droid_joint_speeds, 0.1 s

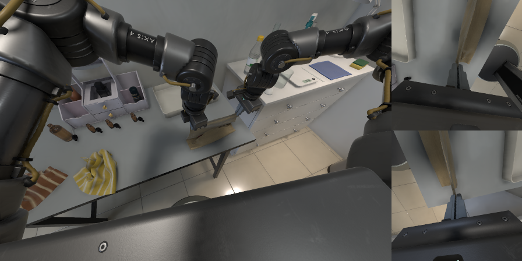R joints 113 43 -119 121 -66 -1 61, 492 -287 110, 16 4 -99, 96 24 17, 2. L joints 112 -13 -107 100 -70 11 126, 438 -63 130, 15 4 -99, -96 -24 -15, 2. Torso joints 628. Base. Head -11 55. Camera 122 -13 562, 56 -11 -82, -19 -98 0

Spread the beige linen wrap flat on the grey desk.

[-0.06, 0.10, -0.01, 0.34, 0.03, -0.35, 0.19, 0.97, -0.03, -0.11, 0.05, 0.22, -0.05, -0.18, 0.32, 0.99, 0.000, 0.000, 0.000, 0.00, 0.00, 0.00]
